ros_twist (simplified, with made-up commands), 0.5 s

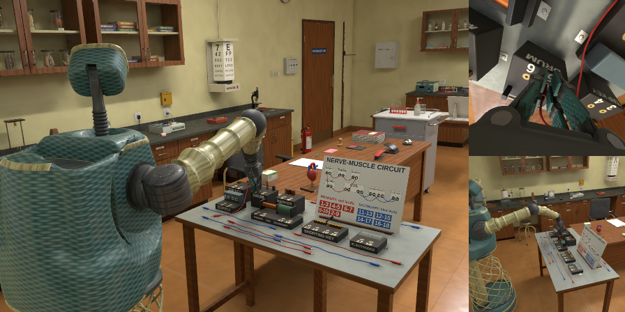R 1033 -91 113, 30 -2 -95, 3 100 -1, 10. Base. Camera -901 -941 817, 87 44 -24, 44 -90 -4

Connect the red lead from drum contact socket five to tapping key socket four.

twist: {linear: {x: -0.002, y: 0.000, z: 0.005}, angular: {x: 0.01, y: -0.01, z: -0.01}}
gripper: {position: 0.022}
cmd_vel: {linear: {x: 0.000, y: 0.000}, angular: {z: 0.000}}
